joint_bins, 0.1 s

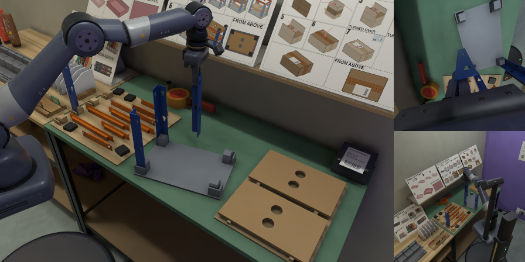R joints 6 60 24 0 96 47, 694 -63 285, -1 -1 -100, -80 -60 1, 3. Torso joints 541. Base. Camera 176 -867 817, 43 66 -62, 84 -54 2

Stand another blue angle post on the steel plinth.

128 128 128 128 128 128 0 128 136 107 128
